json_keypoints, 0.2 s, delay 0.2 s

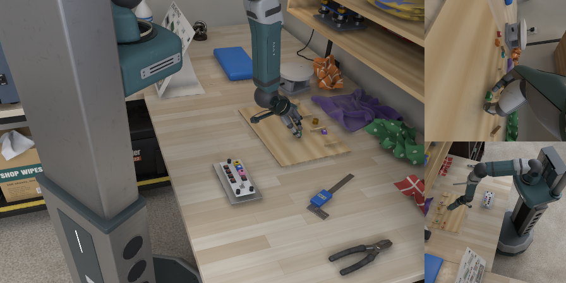R 609 -197 23, 20 -55 -81, 94 34 0, 19, tips 15 23 124, 15 70 125, 6 44 74. Base. Camera -430 -616 761, 64 49 -59, 62 -79 2
{"arm": {"points": [584.9, -130.3, 120.4, 590.4, -203.5, 23.4, 627.3, -190.1, 23.4], "thumb": [15.2, 22.7, 124.3], "index": [15.5, 70.3, 125.0], "middle": [6.3, 43.6, 74.2]}, "base": [0.0, 0.0, 0.000]}

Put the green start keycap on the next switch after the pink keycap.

{"arm": {"points": [585.4, -128.9, 120.2, 594.0, -201.0, 23.3, 624.8, -189.8, 23.2], "thumb": [15.2, 27.7, 124.3], "index": [15.5, 67.3, 125.0], "middle": [6.3, 43.7, 74.4]}}
